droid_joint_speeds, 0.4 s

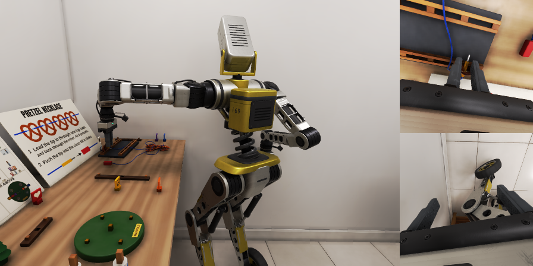R joints -58 0 19 136 15 -80 94, 80 -302 661, 0 -2 -100, -96 30 0, 110. L joints 100 76 -116 87 93 -75 64, 415 483 837, 0 0 -100, -81 58 0, 18. Torso joints 361. Base. Camera -709 678 1208, 80 -53 -27, -54 -84 4

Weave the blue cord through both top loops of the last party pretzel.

[0.00, 0.00, 0.00, -0.01, -0.01, 0.01, 0.00, 0.00, 0.01, -0.04, -0.16, -0.04, 0.04, 0.15, -0.01, 1.00, 0.004, 0.000, 0.000, 0.000]
